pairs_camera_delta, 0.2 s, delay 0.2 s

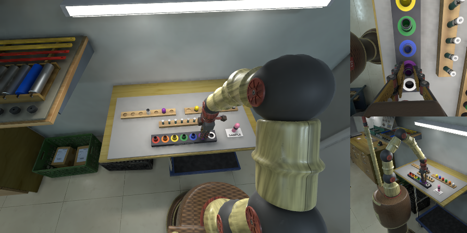R 164 103 888, 0 56 83, -9 -83 55, 22. Camera 860, 0 -55 -83

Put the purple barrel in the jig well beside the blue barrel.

position x=+0 y=+2 z=+3 grip=+12
